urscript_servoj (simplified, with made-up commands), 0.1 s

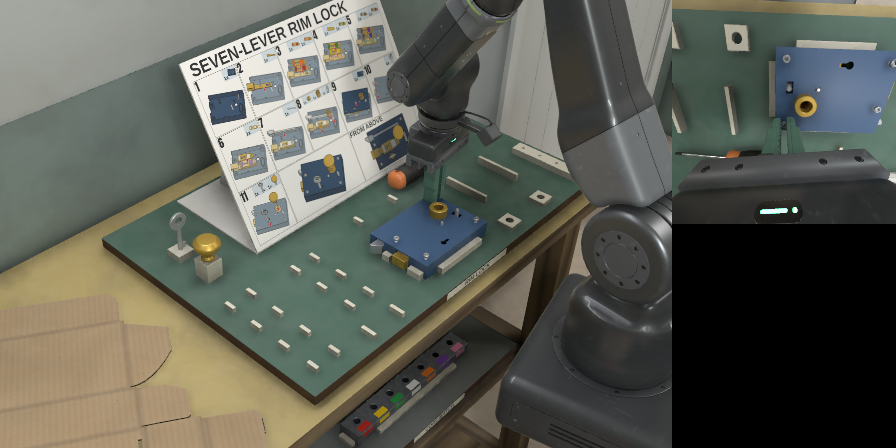R joints 18 38 107 -1 35 168, 416 -183 881, 0 -1 -100, 8 100 -1, 8. Torso joints 480. Base. Camera -36 885 1694, 40 -68 -61, -85 -52 2
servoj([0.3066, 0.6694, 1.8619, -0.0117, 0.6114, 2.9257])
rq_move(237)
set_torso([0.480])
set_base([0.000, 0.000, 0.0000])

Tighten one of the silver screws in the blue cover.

servoj([0.3062, 0.6682, 1.8624, -0.0112, 0.6109, 2.9239])
rq_move(202)
